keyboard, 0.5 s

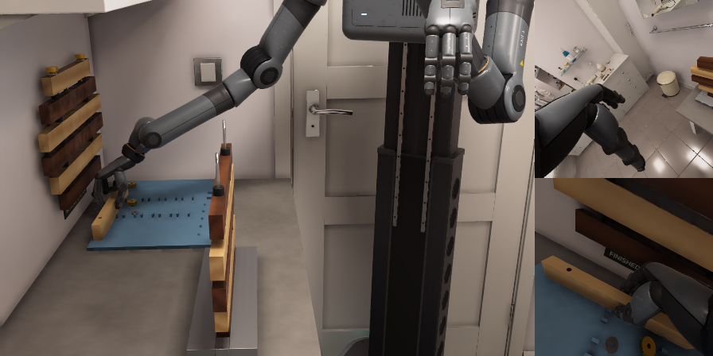R -430 584 1472, 1 97 -24, -100 0 -2, 16, tips 17 31 123, 25 64 124, 6 64 124, -13 40 62. L 263 162 918, 0 100 0, 23 0 97, 96, tips 17 13 122, 29 -106 123, 6 -107 125, -18 -107 121. Camera 627, -1 33 94, 100 2 0

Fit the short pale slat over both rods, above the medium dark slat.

R> d2 r11 x15 ring 0 1 -4
